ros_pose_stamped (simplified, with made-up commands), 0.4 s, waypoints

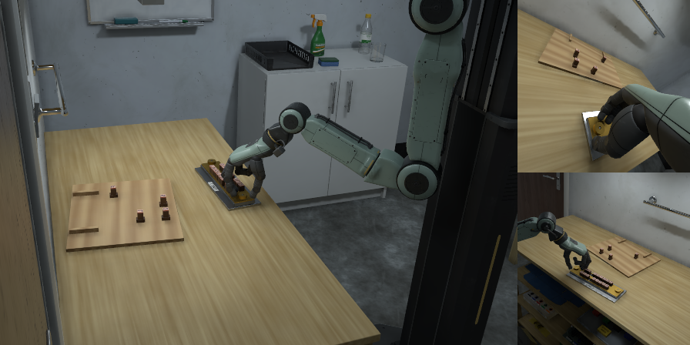R 437 -238 44, 1 -1 -100, 84 -54 1, 35, tips 20 30 149, 31 82 150, 8 85 149, -13 48 79. Base. Camera 796 1110 774, -26 -86 -43, -96 26 4
pose: {position: {x: 0.4372, y: -0.2382, z: 0.0443}, orientation: {x: 0.879, y: 0.477, z: 0.001, w: 0.007}}
gripper: {position: 0.0349}
thumb: {thumb_x: 0.0195, thumb_y: 0.0298, thumb_z: 0.1486}
index: {index_x: 0.0306, index_y: 0.0823, index_z: 0.1502}
middle: {middle_x: 0.0085, middle_y: 0.0854, middle_z: 0.1494}
ring: {ring_x: -0.0133, ring_y: 0.0484, ring_z: 0.0794}
base: {forward: 0.0000, left: 0.0000, turn_left: 0.000}

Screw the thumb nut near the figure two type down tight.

pose: {position: {x: 0.4416, y: -0.2374, z: 0.0443}, orientation: {x: 0.752, y: 0.659, z: 0.002, w: -0.001}}
gripper: {position: 0.0358}
thumb: {thumb_x: 0.0197, thumb_y: 0.0299, thumb_z: 0.1487}
index: {index_x: 0.0306, index_y: 0.0816, index_z: 0.1502}
middle: {middle_x: 0.0077, middle_y: 0.0865, middle_z: 0.1511}
ring: {ring_x: -0.0133, ring_y: 0.0481, ring_z: 0.0787}
base: {forward: -0.0001, left: 0.0000, turn_left: 0.000}
